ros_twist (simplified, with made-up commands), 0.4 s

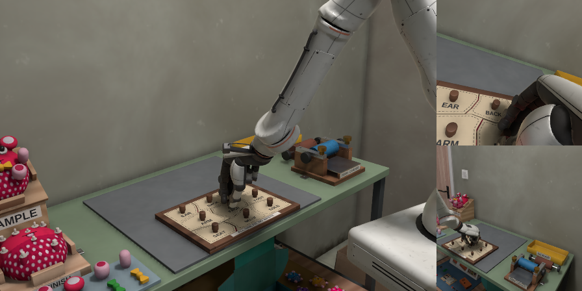R 577 240 850, 11 17 -98, 98 -16 8, 9, tips 21 51 176, 34 80 178, 8 82 178, -15 61 79, -31 60 73. Camera -414 760 1416, 84 -42 -34, -46 -89 -4

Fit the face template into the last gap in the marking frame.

twist: {linear: {x: 0.000, y: 0.000, z: 0.025}, angular: {x: 0.00, y: 0.00, z: 0.00}}
gripper: {position: 0.030}
thumb: {thumb_x: 0.000, thumb_y: -0.029, thumb_z: 0.001}
index: {index_x: 0.000, index_y: 0.035, index_z: 0.001}
middle: {middle_x: 0.000, middle_y: 0.031, middle_z: 0.001}
ring: {ring_x: 0.002, ring_y: -0.010, ring_z: 0.012}
little: {little_x: 0.000, little_y: -0.006, little_z: 0.009}
